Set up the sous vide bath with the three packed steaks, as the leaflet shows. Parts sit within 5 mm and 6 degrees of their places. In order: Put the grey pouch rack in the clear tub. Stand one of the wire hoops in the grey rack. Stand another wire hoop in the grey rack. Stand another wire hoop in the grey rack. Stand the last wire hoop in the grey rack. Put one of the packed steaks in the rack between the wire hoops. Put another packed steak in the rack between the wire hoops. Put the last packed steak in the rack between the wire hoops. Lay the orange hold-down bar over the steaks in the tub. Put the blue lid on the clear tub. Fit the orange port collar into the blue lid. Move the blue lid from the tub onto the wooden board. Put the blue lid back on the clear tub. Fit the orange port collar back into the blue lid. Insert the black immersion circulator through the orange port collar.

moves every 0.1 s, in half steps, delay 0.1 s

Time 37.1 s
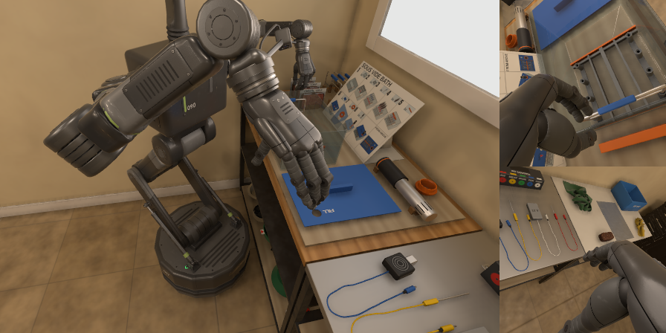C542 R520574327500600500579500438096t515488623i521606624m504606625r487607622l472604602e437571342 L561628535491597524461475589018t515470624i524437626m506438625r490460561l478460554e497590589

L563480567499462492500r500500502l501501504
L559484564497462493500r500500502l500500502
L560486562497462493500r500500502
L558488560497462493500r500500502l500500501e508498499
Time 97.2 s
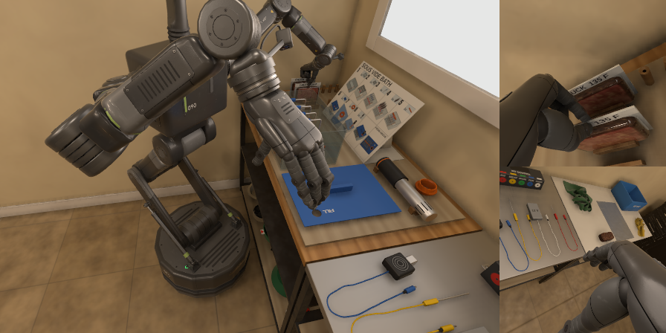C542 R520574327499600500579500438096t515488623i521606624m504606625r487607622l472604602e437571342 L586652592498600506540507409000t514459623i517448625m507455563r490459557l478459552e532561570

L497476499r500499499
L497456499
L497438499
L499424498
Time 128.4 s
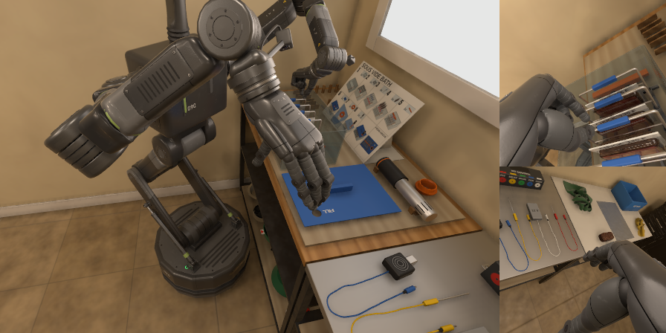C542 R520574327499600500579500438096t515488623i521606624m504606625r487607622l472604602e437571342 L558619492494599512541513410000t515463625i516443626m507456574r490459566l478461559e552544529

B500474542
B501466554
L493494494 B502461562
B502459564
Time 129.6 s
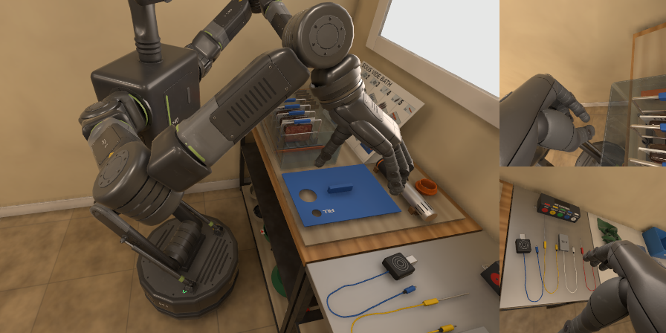C542 R549574333499600500595501469096t515488623i521606624m504606625r487607622l472604602e466571318 L528619501490599509569513429000t515463625i516443626m507456574r490459566l478461559e509544534

hold
hold
hold
hold
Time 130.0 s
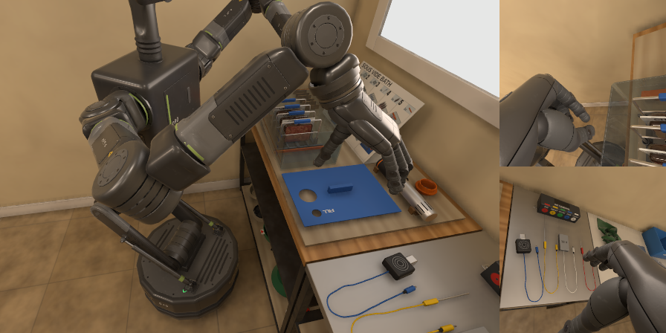C542 R549574332499600500595500469096t515488623i521606624m504606625r487607622l472604602e465571318 L528619501491599509569513429000t515463625i516443626m507456574r490459566l478461559e510544533

hold
Lt500501500
Lt499507501i500491502m499500506
Lt499522503i500476503m498494526
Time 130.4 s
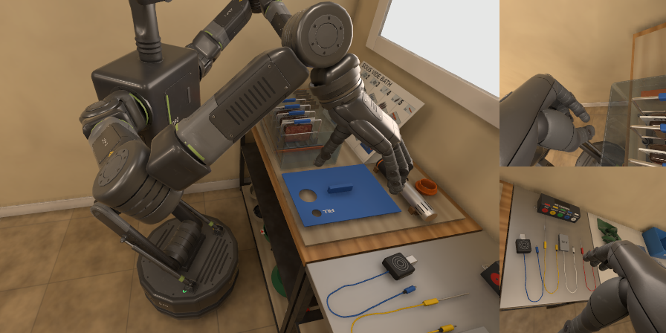C542 R549574333499600500595500469096t515488623i521606624m504606625r487607622l472604602e465571318 L528619501490599509569513429000t515464625i516443626m507456574r490459566l478461559e510544533

Lt500537501i502465501m497469545
Lt501541497i506462497m497444543
Lt501529495i507474495m500452525
Li506486496m503468505
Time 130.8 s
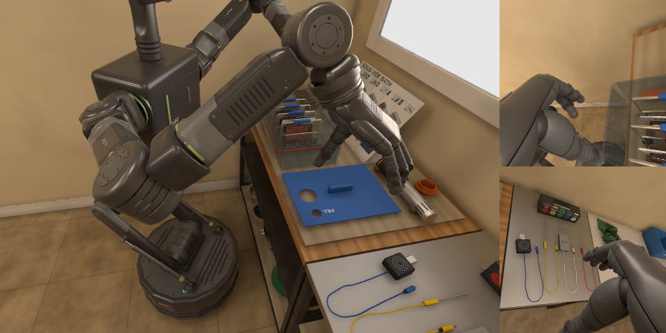C542 R549574332499600500595500469096t515488623i521606624m504606625r487607622l472604602e465571318 L528619501490599509569513429078t515503626i519402627m502418624r490459566l478461559e510544533

Li503496499m503485500
Lt500502500
hold
L498496501t500492502i500502501m501503500
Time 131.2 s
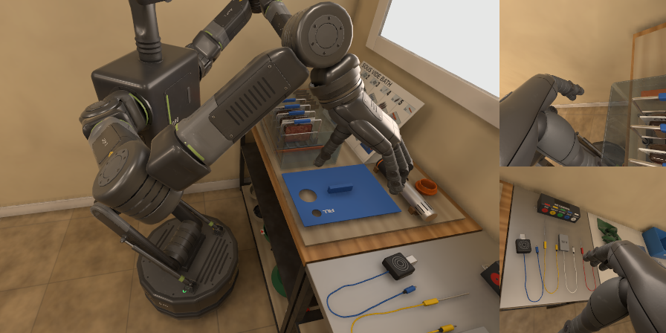C542 R549574332499600500595500469096t515488623i521606624m504606625r487607622l472604602e465571318 L528619501490599509569513429096t515512623i523395625m506395626r490459566l478461559e510544533

L495480504t500485502i500508501m500509500
L493460509t500485501i500512501m500511500
L483442531t500489500i500511500m500511500e457482527
L472436557t500491500i500510500m500511500e430468536
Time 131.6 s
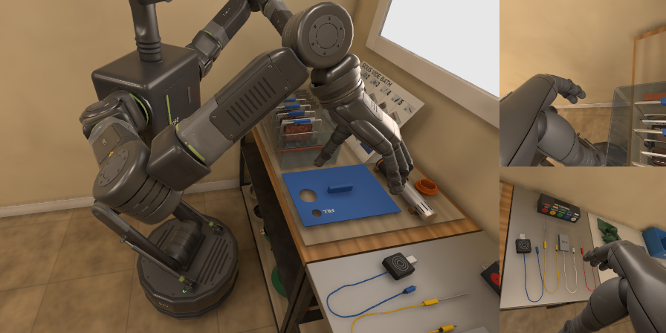C542 R549574332499600500595501469096t515488623i521606624m504606625r487607622l472604602e465571318 L528614502491599509569513429078t515498625i523406626m506404626r490459566l478461559e508543534

L464454586499502498500t500488500i500510500m500512500e410466544
L465480603497504499500t500487500i500510500m500512500e403476549
L472514609492510497500t500489500i500510500m500512500e407492552
L484540606486516493500t500492500i500511500m500512500e410502548
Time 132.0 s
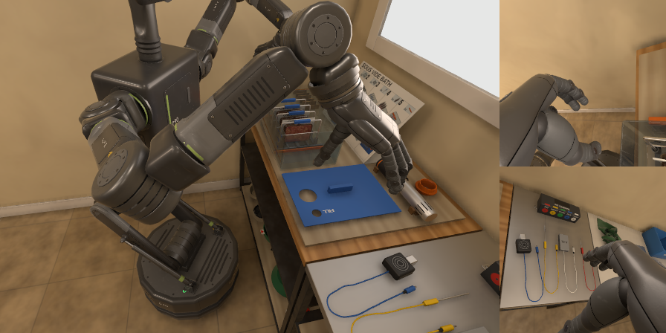C542 R548574333500600500595500469096t515488623i521606624m504606625r487607622l472604602e465571318 L522607519492599507568511427051t515484625i523418626m506419626r490459566l478461559e491538543

L497564597483522490500t500499499i500501499m500502499e424504536
L511578584480524489500t501486497i500507499m500507498r500500498l501500499e443512530
L525588570479526487500t500498500i500504500m500502500r500501500l501500500e466532538
L537594558477528486500t500490498i500508499m500507499r500500499l501500499e482552546
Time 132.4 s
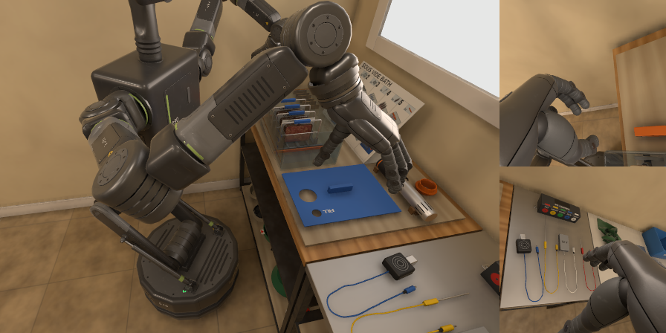C542 R548574333500600500595500469096t515488623i521606624m504606625r487607622l472604602e465571318 L522620537499600494557496418033t516475623i523426625m506427624r490459565l479461559e476539552

L546598544477530486500t499505501i500501500m500500501r500500501l500500501
L553600534477528486500
L559600521477528486500
L562598513479526485500
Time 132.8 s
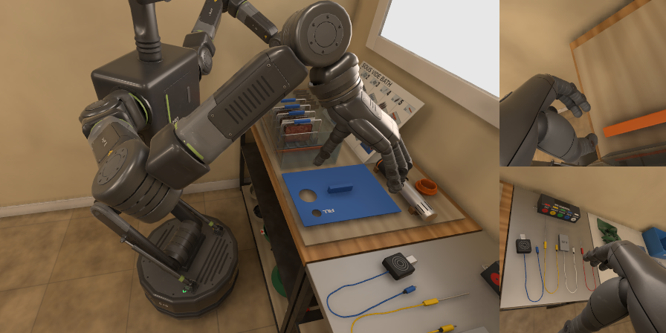C542 R549574333500600500595500469096t515488623i521606624m504606625r487607622l472604602e465571318 L532640545505597477539477411032t515476624i523429625m506429625r490460566l479461560e474551560

L563594506481524486500
L562586502483520490500
L549568499488516492500
L533546497493510494500
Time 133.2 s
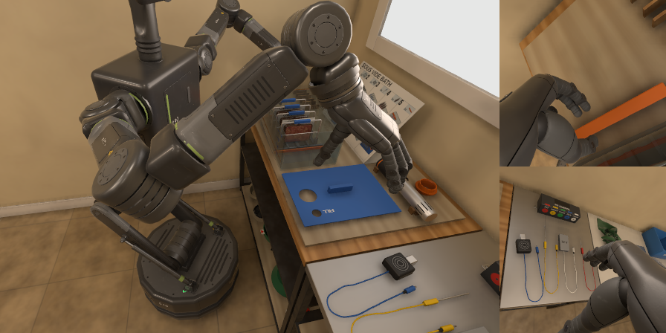C542 R549574333500600500595500469096t515488623i521606624m504606625r487607622l472604602e465571318 L544658546507592462523462410034t515478624i523429625m506429625r490460566l479461560e480566566

L518524497496504495500
hold
hold
hold
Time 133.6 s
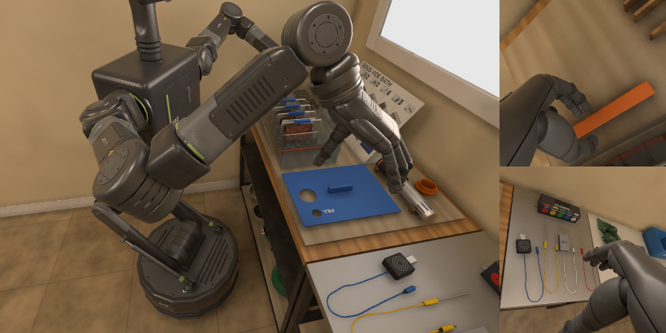C542 R549574333500600500595500469096t515488623i521606624m504606625r487607622l472604602e465571318 L548663545508591460519459411034t515478624i523429625m506429625r490460566l479461560e483573567

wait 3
L499496498
hold
hold
L499498498
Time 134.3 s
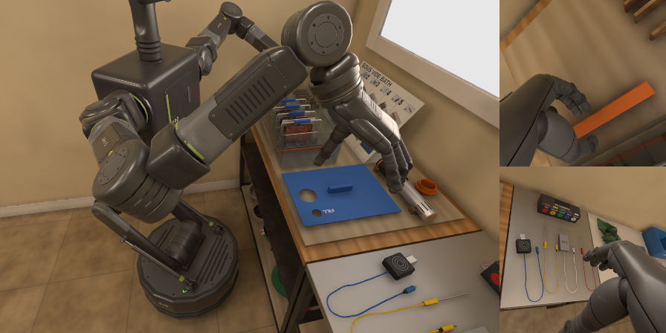C542 R549574333499600500595500469096t515488623i521606624m504606625r487607622l472604602e465571318 L548662545508591460519459411034t515478624i523429625m506429625r490460566l479461560e483572567

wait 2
L497518497502502499500
L496538495
L496548495
L497542499
